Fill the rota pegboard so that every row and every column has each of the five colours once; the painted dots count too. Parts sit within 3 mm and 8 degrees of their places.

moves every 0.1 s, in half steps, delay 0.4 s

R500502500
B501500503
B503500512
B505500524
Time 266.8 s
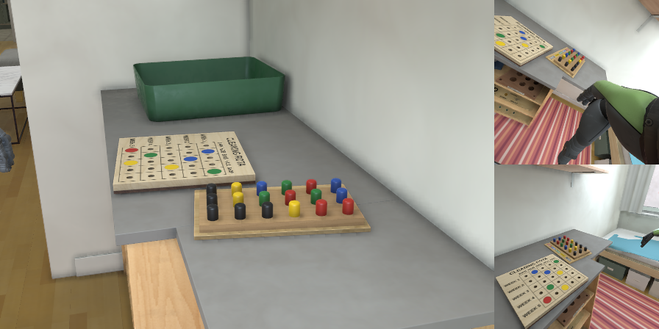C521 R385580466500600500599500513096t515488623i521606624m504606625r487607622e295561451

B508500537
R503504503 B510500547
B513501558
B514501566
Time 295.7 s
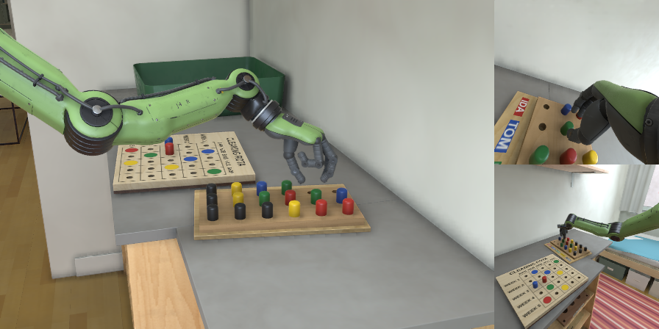C521 R529607513521598494594478475031t514524624i524570625m507570625r490541566e432570484

R502518502500498500500
R502532502500494500500t501504500i500495500m500496500
R499540504500494500500m500495500
R499534504500494500500t500504500i500494500m500495500
R502524502t500504500i500495500m500495500
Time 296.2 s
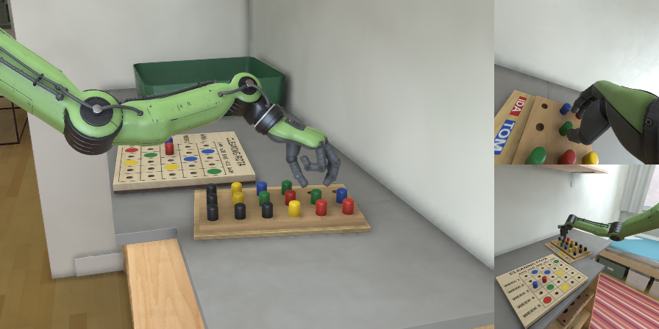C521 R530607512521597494594478475031t514524624i524570625m507570625r490541566e432570484

R502514502m500496500
Rt500503500
Rt501500500
Rt500504499i499496499m500498499r500500499
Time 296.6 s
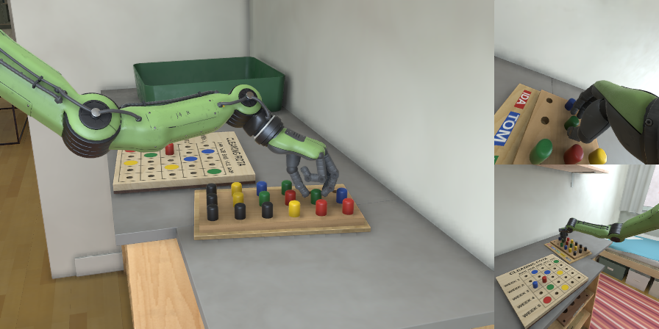C521 R530614512521598495595478479021t515528624i524564626m507565625r490541566e430572484

R502504502t501508498i499494498m499496498r500500497
R502496502t501510497i499494498m499495498
R501484504500504498500r500500497
R501464504500506498500t501511498i499494499r500500497
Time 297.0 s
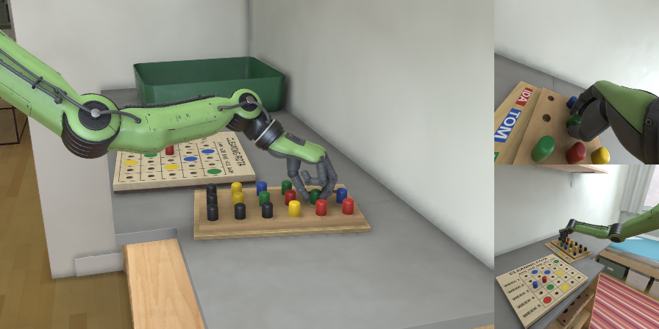C521 R530615513521598495595478479018t515529624i524562626m507562625r490541566e430572484

R497452508500508500500
R477448521i499494498r500500497
R452454540
R432470558500494500500t500508497i499495498r500501497
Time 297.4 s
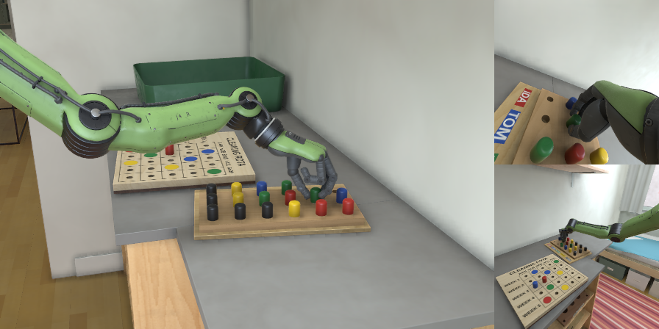C521 R530612513522597495595478477015t515531624i524561625m506560625r490541562e431571484

R421486566500486500500t500507498i499496499m500497500r500501497
R414498571500480500500
R412502573500476500500t501509498i499495499m500497499r500501498
R411506575500472502500t501510497m500496498
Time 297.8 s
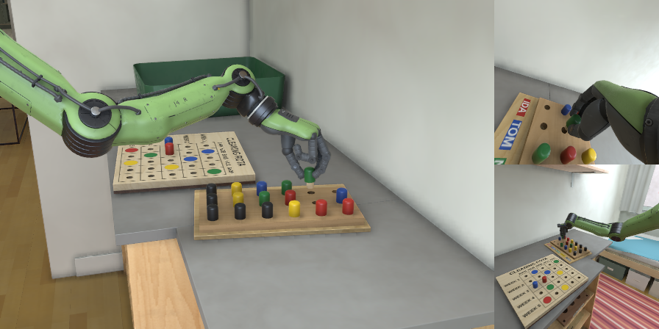C521 R524602518522597494594477475015t515531625i524560625m506561625r490541559e430572482

R411506575500468502500i499493498m500495498r500501499
R411506575500466500500t500509498i499494499m500496499
R411506575500466500500t500508498
R411506575500466502500m500497499r500500501
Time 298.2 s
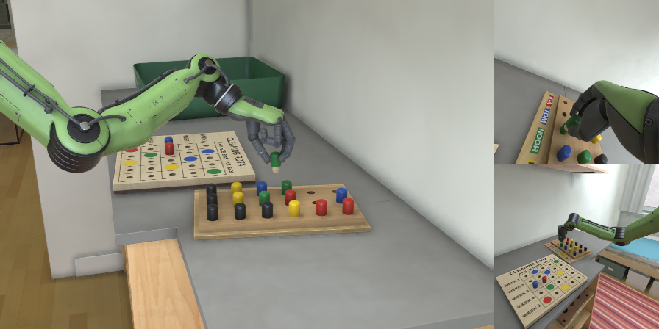C521 R506600531523597497597477489015t515531624i524560626m506560625r490542556e423579479

R411506575500464502500t501507498i499496498m500498499
R410506573500464500500t501505499i499497499r500499502
R410506573500464500500t500504499m500499500r500499503
R410504573500464500500r500499503
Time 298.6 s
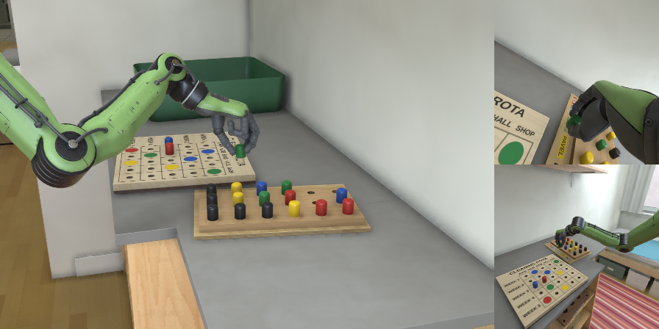C521 R488600545523597503597477512015t514530624i524560626m506560625r490543555e416586482

R412506573500464500500r500499503
R416514570500466500500t501504499i500497499r500499503
R423522562500468502500t501503499i500498499
R439528548500476502500r500500502
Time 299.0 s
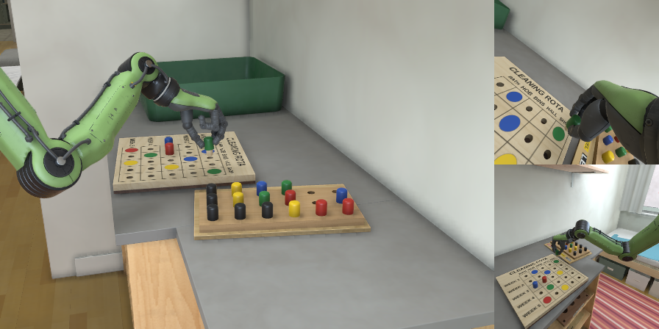C521 R468600561521597509589477540016t514529624i524560626m506561626r490542559e406594489

R457534535502482500500
R475534521502490500500t501508499i499496499m500498499
R487528510500494500500t501512497i499494498m500496498r500500498
R495516505t501512497m500495498
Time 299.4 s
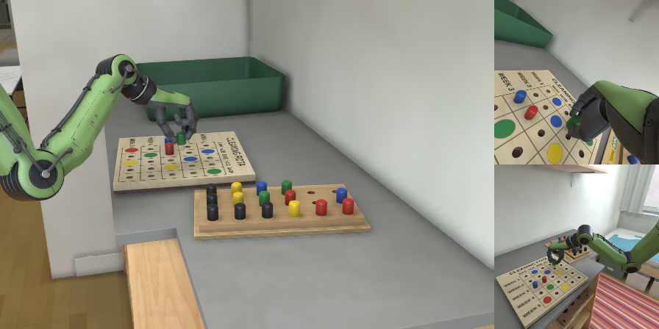C521 R454603573518598512579478557016t514529624i524560626m506560626r490541562e394600497

Rt501509497m500496498r500500497
R498504502t501507498i499496499m500497499r500501497
hold
Rt501509498
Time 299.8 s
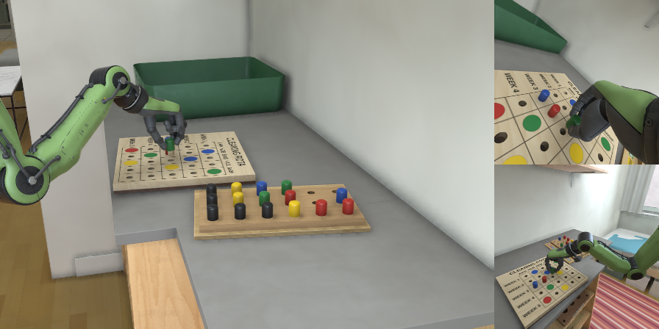C521 R449608576517597514575478563015t515530624i524560626m506560625r490541561e389601498

R500506500i499495499r500501499
R498508500t501508498
R498512500
R498514500t500506499i499496499m500498499
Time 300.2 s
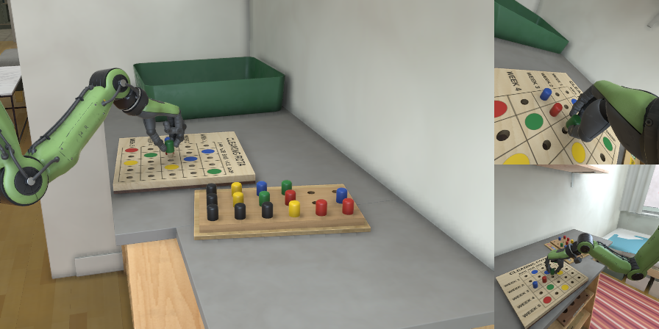C521 R449609576517597514575478563015t515530624i524560626m506560625r490542558e389601497

R500516502500500500500t500505499r500499501
R500514502t500504499i499497498m500499499r500499502
Rt500504499i499498499r500499503
Rt501503499r500499503
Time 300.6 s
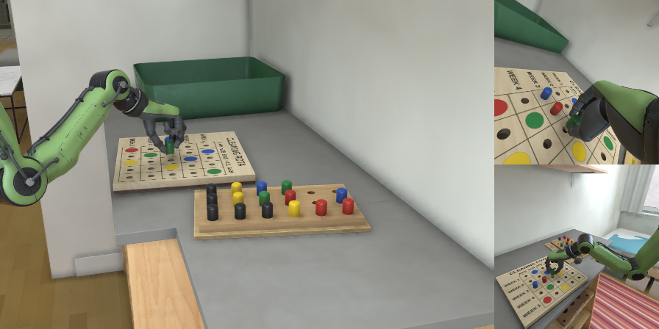C521 R449610576517597514575478563015t515530624i524560626m506560626r490543557e389602497

Rt501507498i499497499m500498499
Rt501511498i499494499m500496499r501500500
R498504502t501513497i499493498m500495498r500501498
R498510502r500501497
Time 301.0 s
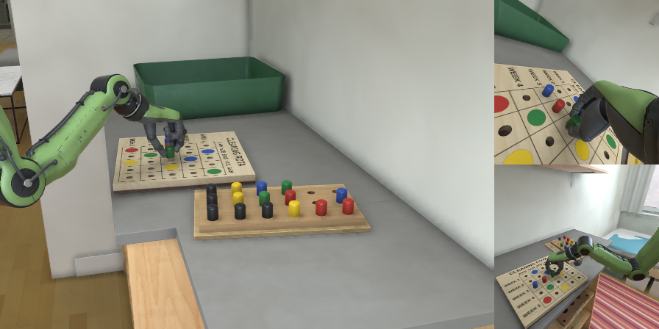C521 R449612576517598514575478563016t514529624i524560626m506560625r490542560e388602496

R498514502t501508498i499495499m500496499r500500498
R500514502500500500500t500503500i500499500m500499500r500499501
R500512502t500499500i500501500m500501500
Rt500498500i500502500m500502500r500500502
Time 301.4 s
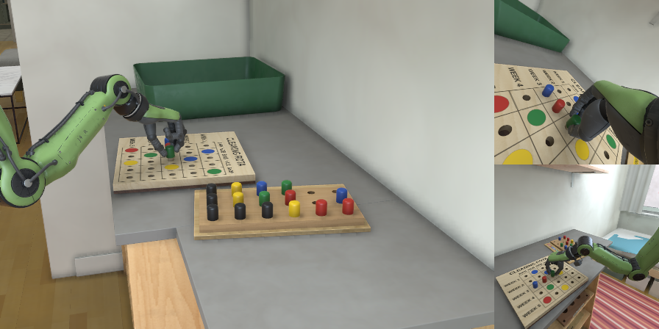C521 R449612576517598514575478563014t514531624i524560626m506560625r490542559e388602496

R498502500t500497500i499504500m500504500
R498490500t500495500i499504500m500504500
R502476500t500494500i500509500m500508500r500499503
R513460490500508500500t501497500i500507499m500506500r500499504
